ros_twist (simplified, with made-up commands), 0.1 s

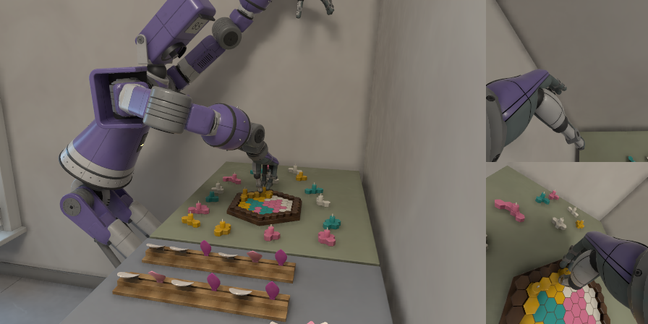R 477 -127 845, 2 1 -100, 49 87 2, 15, tips 15 31 125, 24 59 126, 6 61 125, -10 42 59. L 634 136 1399, 22 -21 -95, -96 -22 -17, 96, tips 15 12 123, 21 -106 124, 4 -106 125, -13 -107 122. Base. Camera 507 -1271 1251, -8 96 -27, 100 9 1

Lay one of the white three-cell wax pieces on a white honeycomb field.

right_twist: {linear: {x: -0.001, y: 0.000, z: 0.050}, angular: {x: 0.00, y: 0.00, z: 0.00}}
right_gripper: {position: 0.022}
right_thumb: {thumb_x: 0.000, thumb_y: 0.000, thumb_z: 0.000}
right_index: {index_x: 0.000, index_y: 0.000, index_z: 0.000}
right_middle: {middle_x: 0.000, middle_y: 0.000, middle_z: 0.000}
right_ring: {ring_x: 0.000, ring_y: -0.001, ring_z: 0.017}
left_twist: {linear: {x: 0.000, y: 0.000, z: 0.000}, angular: {x: 0.00, y: 0.00, z: 0.00}}
left_gripper: {position: 0.096}
left_thumb: {thumb_x: 0.000, thumb_y: 0.000, thumb_z: 0.000}
left_index: {index_x: 0.000, index_y: 0.000, index_z: 0.000}
left_middle: {middle_x: 0.000, middle_y: 0.000, middle_z: 0.000}
left_ring: {ring_x: 0.000, ring_y: 0.000, ring_z: 0.000}
cmd_vel: {linear: {x: 0.000, y: 0.000}, angular: {z: 0.00}}
